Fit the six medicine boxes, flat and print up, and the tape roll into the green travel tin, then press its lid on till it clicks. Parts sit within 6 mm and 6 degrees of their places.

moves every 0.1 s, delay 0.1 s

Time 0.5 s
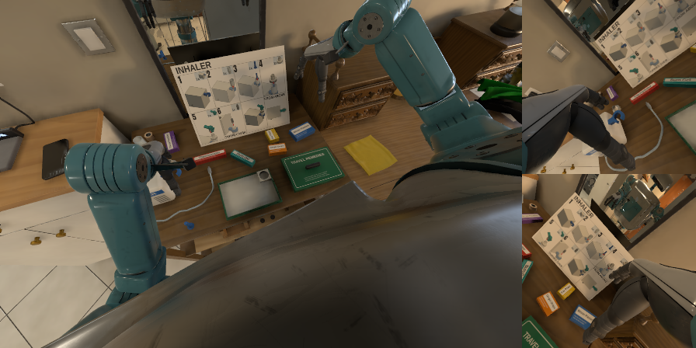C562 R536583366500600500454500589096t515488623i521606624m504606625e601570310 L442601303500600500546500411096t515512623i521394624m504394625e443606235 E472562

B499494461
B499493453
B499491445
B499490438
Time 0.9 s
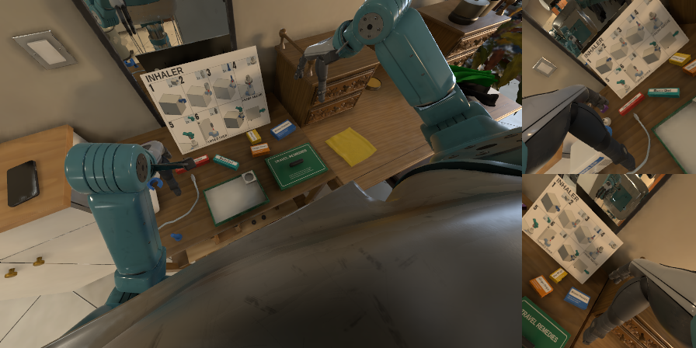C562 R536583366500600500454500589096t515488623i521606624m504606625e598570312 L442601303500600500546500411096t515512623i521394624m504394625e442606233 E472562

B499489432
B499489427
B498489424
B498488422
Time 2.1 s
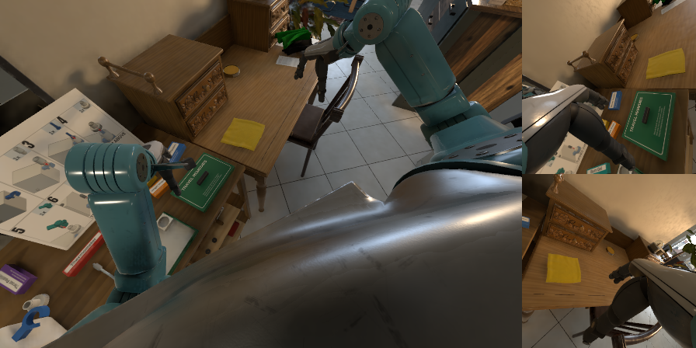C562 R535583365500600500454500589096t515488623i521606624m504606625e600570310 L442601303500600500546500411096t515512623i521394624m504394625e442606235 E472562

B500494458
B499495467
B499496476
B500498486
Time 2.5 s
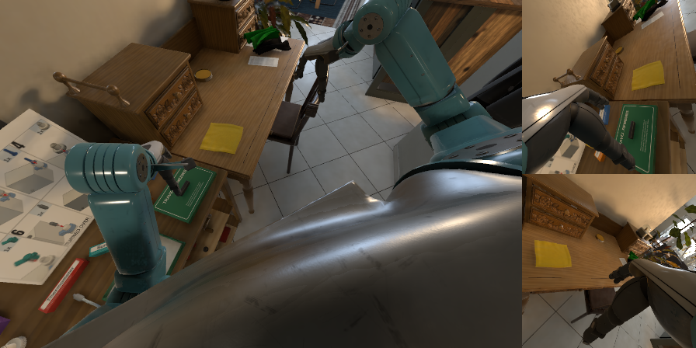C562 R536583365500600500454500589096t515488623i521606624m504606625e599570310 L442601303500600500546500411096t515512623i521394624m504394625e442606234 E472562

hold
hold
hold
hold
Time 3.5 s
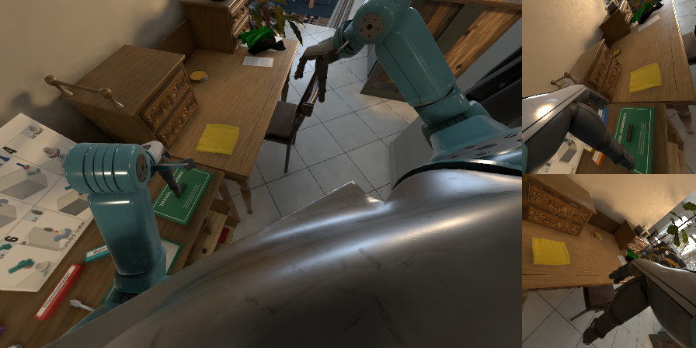C562 R536583366500600500454500589096t515488623i521606624m504606625e600570310 L442601303500600500546500411096t515512623i521394624m504394625e442606235 E472562

E548490
E581484
E610478
E632473
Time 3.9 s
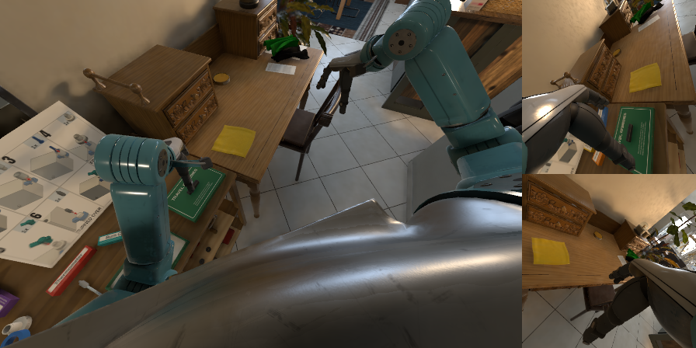C560 R558583357500600500470500595096t515488623i521606624m504606625e612571291 L455601312500600500531500405096t515512623i521394624m504394625e443607244 E482560

E645470
E646470
E635473
E613477
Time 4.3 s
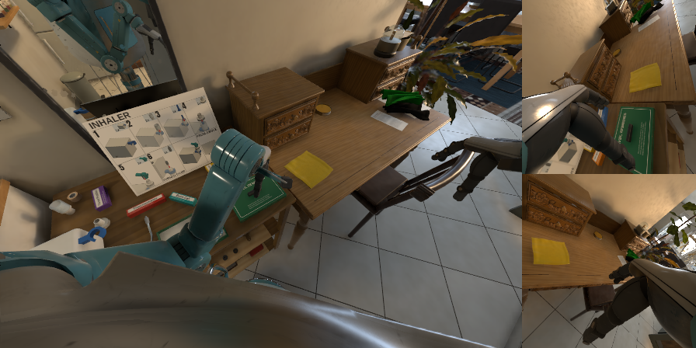C553 R618586301500600500529500596096t515488623i521606624m504606625e625573216 L508604322500600500471500404096t515512623i521394624m504394625e460609272 E517553

E582483
E547490
hold
hold
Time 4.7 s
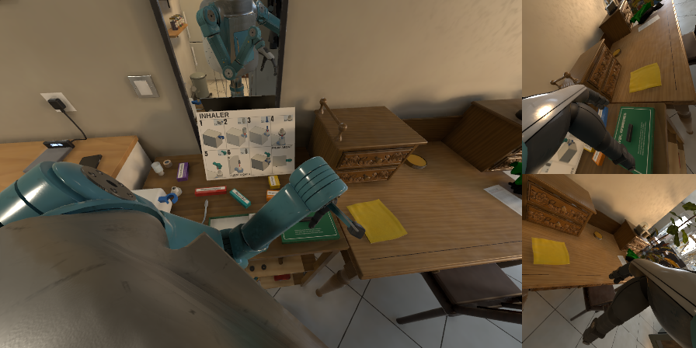C548 R636587246500600500565500576096t515488623i521606624m504606625e609575165 L544605310500600500435500424096t515512623i521394624m504394625e480611284 E540548

hold
hold
hold
hold
L493501505t500497501i500503501m500503500e492501509
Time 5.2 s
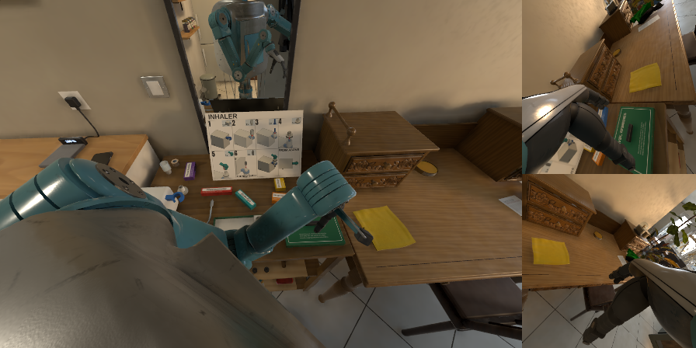C548 R637588243500600500567500574096t515488623i521606624m504606625e607575163 L546605309500600500433500426096t515512623i521394624m504394625e481611285 E542548

L485502510t500492501i500508501m500509500e483502517
L474504517500498500500t500488501i500511501m500512500e475504515
L465506523500495500500t500488500i500512500m500512500e466504517
L457508528500493500500t500489500i500511500m500512500e452500528
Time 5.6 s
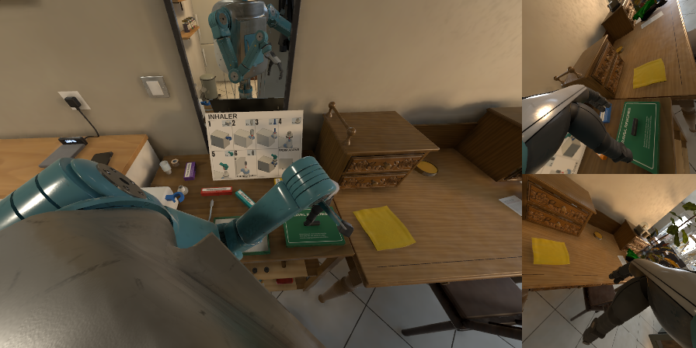C548 R637588243500600500567500574096t515488623i521606624m504606625e607575162 L538607314500600500435500424083t515502625i521404626m504404625e475611289 E542548

L451508533500492500500t500488500i500511500m500512500e446498526
L448508535500490500500t500497500i500501500m500501500e447498512
L447508534500489500500t500488500i500506500m500502500
L447509534500488501500t500499500i500502500m500502500
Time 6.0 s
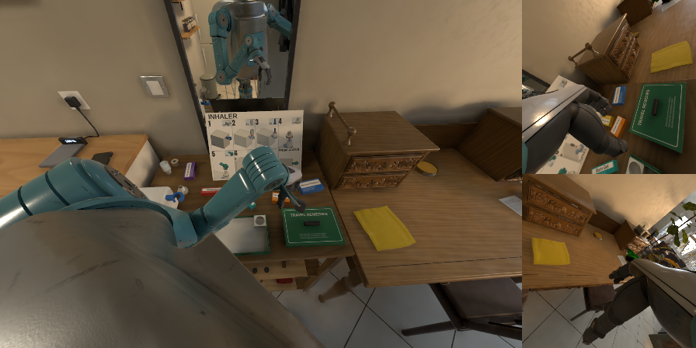C548 R637588243500600500567500574096t515488623i521606624m504606625e607575162 L518610327501600500445500416063t515492624i521414626m504413625e454611298 E542548

L447509535500487501500t500496500i500504500m500505500
L448509535500486501500i500503500m500505500
L448509534500486501500t500489499i500507499
L448509534501485501500t501476496i500516498m500507499
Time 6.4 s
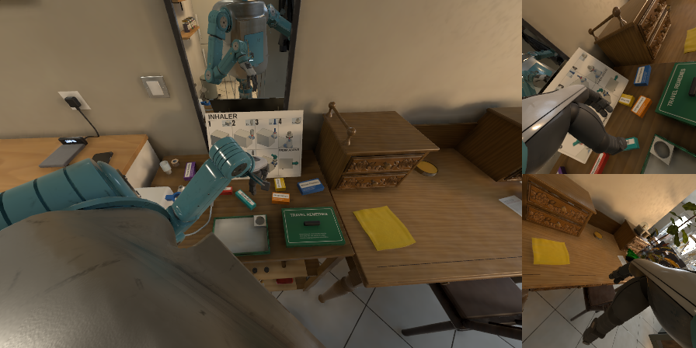C548 R637588243500600500567500574096t515488623i521606624m504606625e607575162 L496614342500600499462499408054t515487624i521419626m504418625e436610295 E542548

L447508534501485501500t500497500i500503500m500502500
L447508534500484500500t500509501i500495501m500499500
L448509535500484500500i500491501
L448509535501484501500m500499500
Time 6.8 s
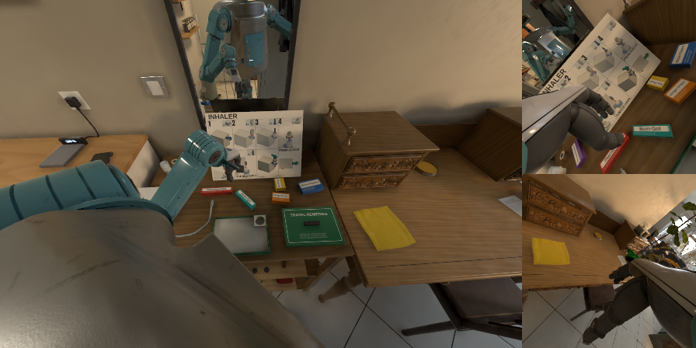C548 R637588243500600500567500574096t515488623i521606624m504606625e607575163 L474617357501600499483499401045t515482624i521422626m504420625e425607290 E542548

L448509534501484501500
L448509534501484501500
L448509534500485501500
L448509534500485501500
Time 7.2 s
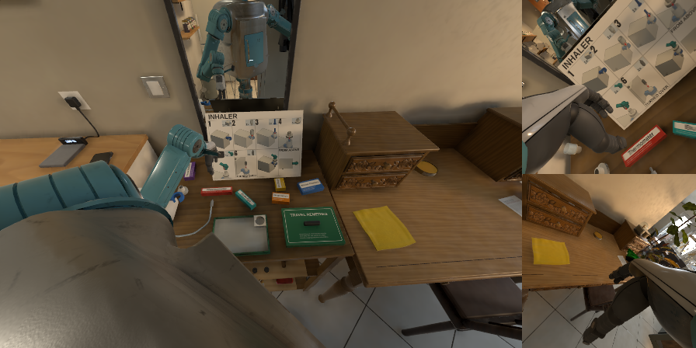C548 R637588243500600500567500574096t515488623i521606624m504606625e607575163 L455620370501600500503500400052t515487625i521420626m504420625e421605290 E542548

L448509534501485501500
L448509534501485501500
L449509535500486501500
L449509535500486500500
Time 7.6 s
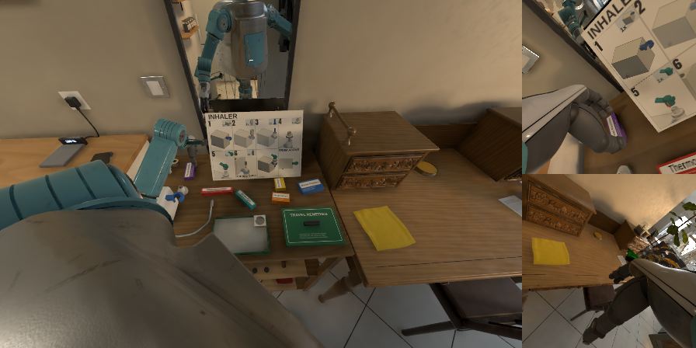C548 R637588243500600500567500574096t515488623i521606624m504606625e607575163 L430624386500600499527499404052t515487625i521420626m504420625e419602295 E542548

L449509535501487500500e495484524
L449509535501488501500
L449510535501489501500
L450513534500490501500
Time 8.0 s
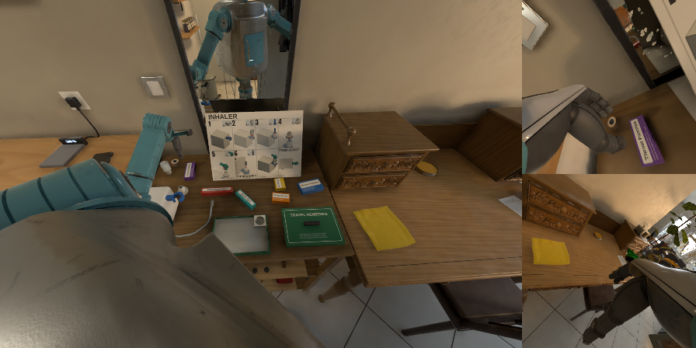C548 R637588243500600500567500574096t515488623i521606624m504606625e607575163 L408628401501600500544499410052t515487625i521420626m504420625e418596306 E542548

L454518532500491501500
L469527521501493501500
L485535510501496501500
L497533503
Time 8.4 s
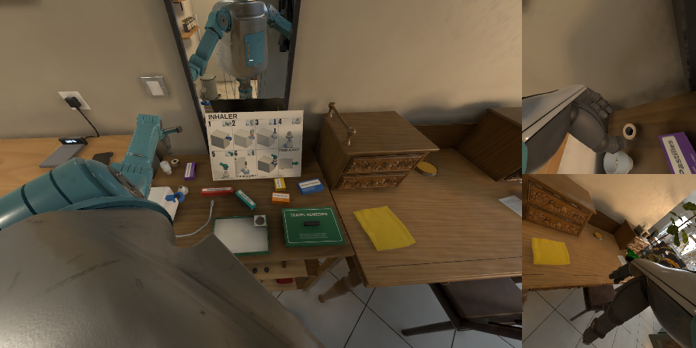C548 R637588243500600500567500574096t515488623i521606624m504606625e607575162 L391637411501600500554499416052t515487625i521420626m504420625e419586319 E542548

L501523502
L501514501500500501500
L501507500
hold
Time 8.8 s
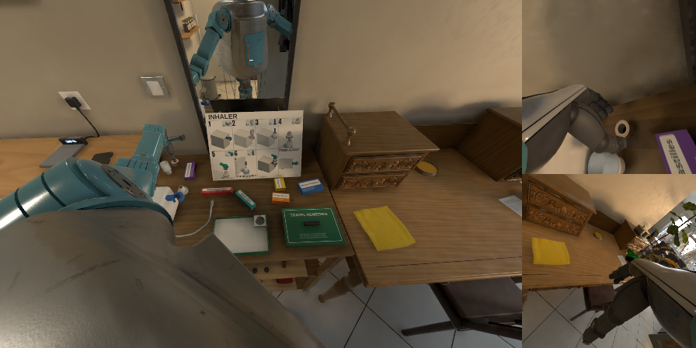C548 R637588243500600500567500574096t515488623i521606624m504606625e607575163 L391645412501600500555499417052t515487625i521420626m504420625e422585322 E542548

hold
hold
L501509501t500493500i500505500m500505500
L501516501500500501500
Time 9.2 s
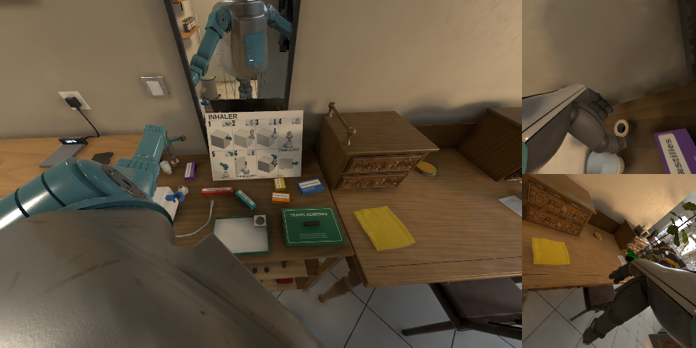C548 R637588243500600500567500574096t515488623i521606624m504606625e607575163 L391646412500600500555500416052t515487625i521420626m504420625e422585322 E542548

L501518501i500505500m500505500
L501515501t500495500i500505500m500505500
L501511500t500496500i500506500m500505500
L500507500t500496500i500506500m500505500
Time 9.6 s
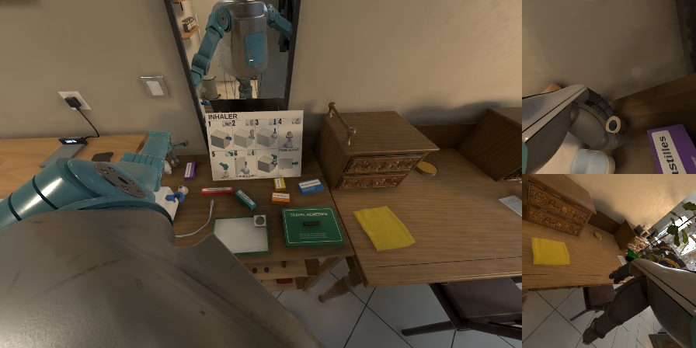C548 R637588243500600500567500574096t515488623i521606624m504606625e607575163 L391653412500600500555500417037t516479625i521427626m504427625e425583325 E542548

Lt500495500i500506500m500505500
Lt500495500i500506500m500505500
Lt499500500i500501500m500502500
L500499500t500493498i500504499
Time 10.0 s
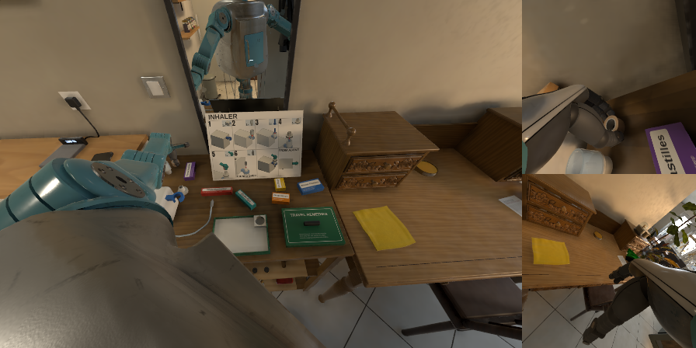C548 R637588243500600500567500574096t515488623i521606624m504606625e607575163 L391654412499600500555500417030t516476625i521432626m504431625e426582327 E542548

L500492500t501487497i500507498m500502499
L500484500t501482495i500510497m500504498
L502473498t501484496m500505498
L509466495t501484496i499511497m500506498
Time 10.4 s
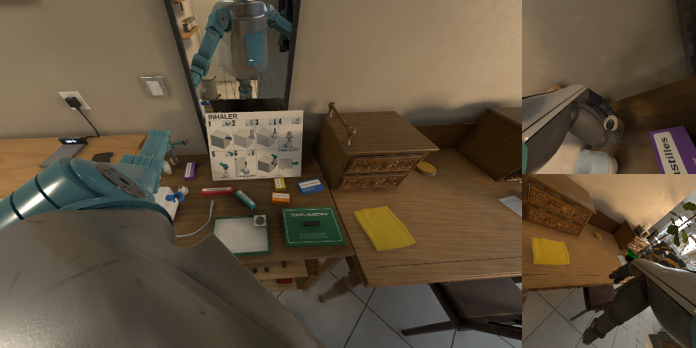C548 R637588243500600500567500574096t515488623i521606624m504606625e607575163 L391649412499600500555500417027t515474624i522433625m504431625e424584324 E542548

L525470487500501500500t502484496
L540479478500503500500
L550487472500504499500
L554491471500505499500
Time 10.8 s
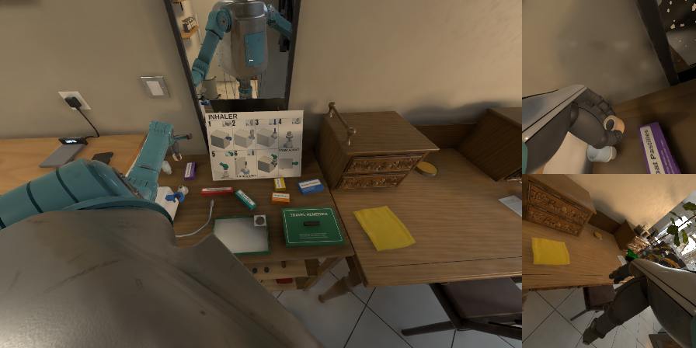C548 R637588243500600500567500574096t515488623i521606624m504606625e607575163 L404638406499600501553501415027t515474624i521433625m504432625e421593313 E542548

L555493470499507500500
L554494469499508500500
L553495468499508499500
L552497466499509499500e506514477
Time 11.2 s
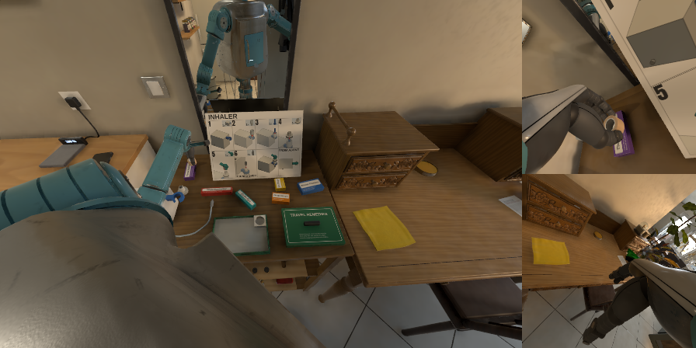C548 R637588243500600500567500574096t515488623i521606624m504606625e607575163 L426635393499600501544501410027t515474624i521433625m504432625e424602301 E542548

L552498464499509500500e505512477
L551500462499509500500
L549501461499510499500
L548502460499510499500
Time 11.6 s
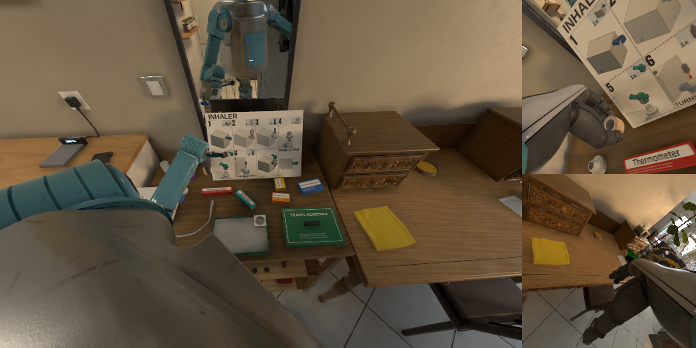C548 R637588243500600500567500574096t515488623i521606624m504606625e607575163 L447634377499600501532501405027t515474624i521433625m504432625e426608291 E542548

L548502459500509499500
L548503459500509500500
L547503459499509500500e511507480
L547503459499508500500e511506482
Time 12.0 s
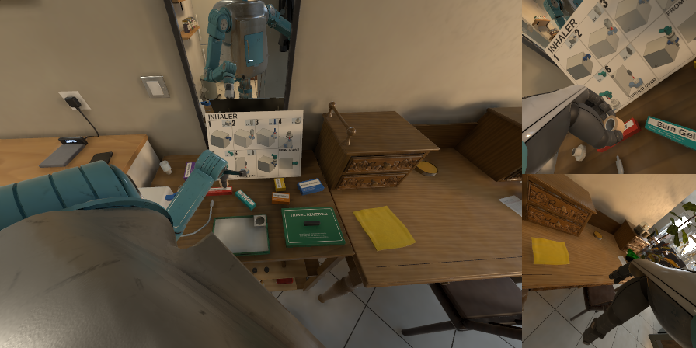C548 R637588243500600500567500574096t515488623i521606624m504606625e607575163 L467635360499600501519501402027t515474624i521433625m504432625e431612280 E542548

L547502459499508499500e514506482
L547502459499507499500e509503491
L546502459499505500500e509503495
L545503460500504500500e510502501
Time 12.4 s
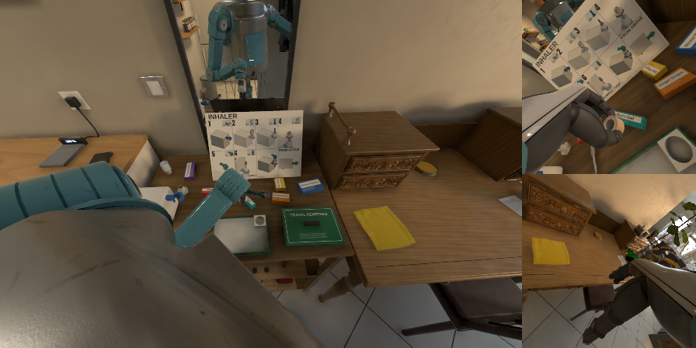C548 R637588243500600500567500574096t515488623i521606624m504606625e607575163 L486636342499600501509501400027t515474624i521433625m504432625e435614274 E542548

L536510468e508502500
L524519478
L512522489
L504518496
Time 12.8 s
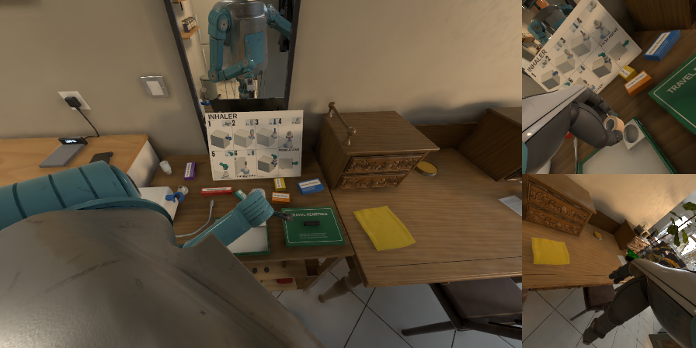C548 R637588243500600500567500574096t515488623i521606624m504606625e607575163 L499640331499600501506501400027t515474624i521433625m504432625e439615272 E542548

L501512499
L500507500
hold
hold
